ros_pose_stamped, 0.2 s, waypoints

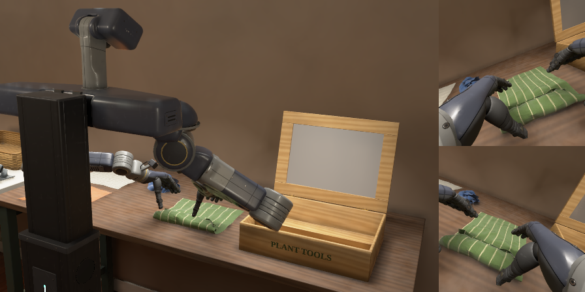R 477 -74 919, 19 37 -91, 98 0 21, 96, tips 15 -12 123, 21 101 126, 4 106 125, -13 106 121, -28 104 102. L 478 70 918, 19 -37 -91, -98 0 -21, 96, tips 15 11 123, 21 -105 124, 4 -106 126, -12 -106 122, -28 -104 102. Base. Camera -863 -817 1538, 86 44 -25, 46 -89 2
right_pose: {position: {x: 0.4771, y: -0.0739, z: 0.9185}, orientation: {x: -0.677, y: -0.704, z: -0.206, w: 0.061}}
right_gripper: {position: 0.0960}
right_thumb: {thumb_x: 0.0147, thumb_y: -0.0122, thumb_z: 0.1230}
right_index: {index_x: 0.0208, index_y: 0.1010, index_z: 0.1257}
right_middle: {middle_x: 0.0040, middle_y: 0.1058, middle_z: 0.1251}
right_ring: {ring_x: -0.0127, ring_y: 0.1059, ring_z: 0.1214}
right_little: {little_x: -0.0284, little_y: 0.1039, little_z: 0.1024}
left_pose: {position: {x: 0.4777, y: 0.0700, z: 0.9179}, orientation: {x: 0.678, y: -0.703, z: 0.205, w: 0.060}}
left_gripper: {position: 0.0960}
left_thumb: {thumb_x: 0.0149, thumb_y: 0.0114, thumb_z: 0.1232}
left_index: {index_x: 0.0212, index_y: -0.1051, index_z: 0.1244}
left_middle: {middle_x: 0.0037, middle_y: -0.1057, middle_z: 0.1255}
left_ring: {ring_x: -0.0122, ring_y: -0.1062, ring_z: 0.1221}
left_little: {little_x: -0.0280, little_y: -0.1040, little_z: 0.1022}
base: {forward: 0.0000, left: 0.0000, turn_left: 0.000}

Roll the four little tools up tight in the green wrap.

right_pose: {position: {x: 0.4793, y: -0.0692, z: 0.9059}, orientation: {x: -0.680, y: -0.703, z: -0.196, w: 0.071}}
right_gripper: {position: 0.0799}
right_thumb: {thumb_x: 0.0147, thumb_y: -0.0002, thumb_z: 0.1240}
right_index: {index_x: 0.0206, index_y: 0.0934, index_z: 0.1256}
right_middle: {middle_x: 0.0040, middle_y: 0.0938, middle_z: 0.1251}
right_ring: {ring_x: -0.0127, ring_y: 0.0939, ring_z: 0.1214}
right_little: {little_x: -0.0274, little_y: 0.0964, little_z: 0.1062}
left_pose: {position: {x: 0.4797, y: 0.0651, z: 0.9063}, orientation: {x: 0.677, y: -0.705, z: 0.199, w: 0.069}}
left_gripper: {position: 0.0835}
left_thumb: {thumb_x: 0.0148, thumb_y: 0.0023, thumb_z: 0.1248}
left_index: {index_x: 0.0212, index_y: -0.0971, index_z: 0.1260}
left_middle: {middle_x: 0.0037, middle_y: -0.0950, middle_z: 0.1255}
left_ring: {ring_x: -0.0122, ring_y: -0.0952, ring_z: 0.1211}
left_little: {little_x: -0.0280, little_y: -0.0960, little_z: 0.1072}
